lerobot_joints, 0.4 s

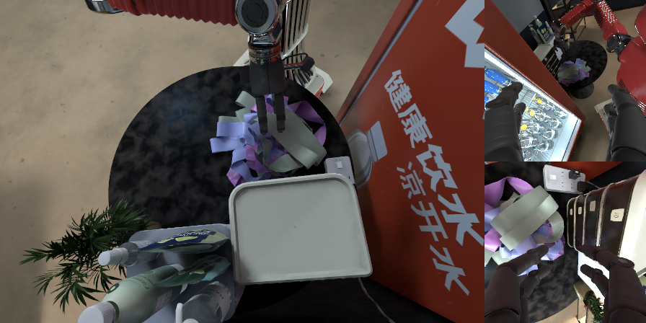R joints 40 114 -20 124 -90 81 -110, 392 -540 1027, 31 -31 -90, 64 -63 44, 50, tips 19 -33 147, 18 32 147, -18 33 147, -18 -33 147. L joints 117 37 -47 91 -48 88 -128, 402 66 1338, -4 -82 -57, -89 29 -36, 126, tips 18 74 147, 18 -74 147, -18 -74 147, -18 74 147. Torso joints 328. Camera 548 -728 1557, -26 12 -96, 76 64 -12
{"right_j1.pos": 40.4, "right_j2.pos": 113.8, "right_j3.pos": -19.8, "right_j4.pos": 124.0, "right_j5.pos": -89.6, "right_j6.pos": 81.4, "right_j7.pos": -110.1, "right_grip.pos": 39, "right_thumb_x.pos": 18.8, "right_thumb_y.pos": -33.3, "right_thumb_z.pos": 147.1, "right_index_x.pos": 18.4, "right_index_y.pos": 32.5, "right_index_z.pos": 146.8, "right_middle_x.pos": -18.4, "right_middle_y.pos": 32.5, "right_middle_z.pos": 146.8, "right_ring_x.pos": -18.4, "right_ring_y.pos": -32.6, "right_ring_z.pos": 146.7, "left_j1.pos": 116.9, "left_j2.pos": 37.0, "left_j3.pos": -47.4, "left_j4.pos": 90.9, "left_j5.pos": -47.8, "left_j6.pos": 87.8, "left_j7.pos": -128.3, "left_grip.pos": 100, "left_thumb_x.pos": 18.4, "left_thumb_y.pos": 74.0, "left_thumb_z.pos": 146.6, "left_index_x.pos": 18.4, "left_index_y.pos": -74.1, "left_index_z.pos": 146.5, "left_middle_x.pos": -18.4, "left_middle_y.pos": -74.1, "left_middle_z.pos": 146.5, "left_ring_x.pos": -18.4, "left_ring_y.pos": 74.1, "left_ring_z.pos": 146.5, "t1.pos": 327.5}

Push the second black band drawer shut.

{"done": true}
